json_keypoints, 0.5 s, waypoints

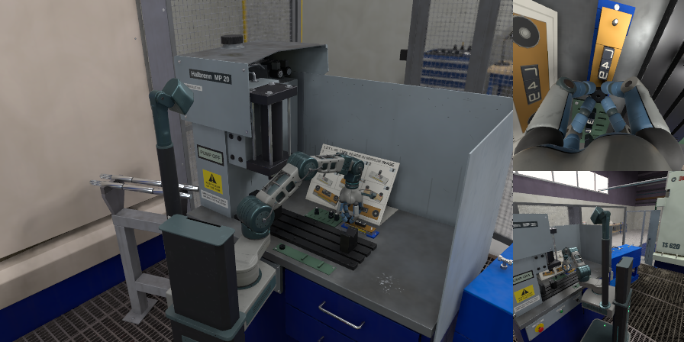R 661 -234 36, -1 0 -100, -68 74 1, 21, tips 0 -20 158, 20 0 158, 0 20 158, -21 0 158. Base. Camera -967 -645 1034, 80 43 -42, 46 -89 -4
{"arm": {"points": [661.6, -235.0, 156.3, 674.8, -249.5, 36.2, 647.1, -219.4, 36.5], "thumb": [0.0, -19.7, 157.9], "index": [19.7, 0.0, 157.6], "middle": [0.0, 20.1, 158.0], "ring": [-20.6, 0.0, 158.0]}, "base": [0.0, 0.0, 0.000]}

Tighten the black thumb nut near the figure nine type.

{"arm": {"points": [661.5, -234.8, 155.7, 660.3, -246.1, 35.7, 661.4, -223.4, 35.7], "thumb": [0.0, -5.3, 150.9], "index": [0.2, 0.0, 147.0], "middle": [0.0, -1.8, 146.5], "ring": [1.5, 0.0, 146.3]}, "base": [0.0, 0.0, -0.001]}
